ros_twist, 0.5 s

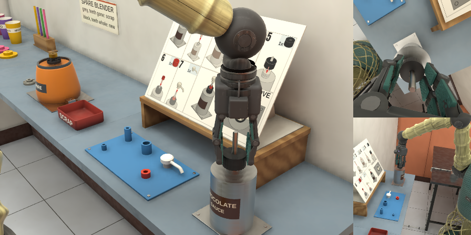R 463 -537 177, 1 0 -100, 7 -100 0, 45. Camera -240 -538 599, 88 14 -45, 15 -99 -2

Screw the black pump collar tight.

twist: {linear: {x: -0.002, y: 0.001, z: -0.003}, angular: {x: 0.00, y: 0.01, z: -0.38}}
gripper: {position: 0.042}
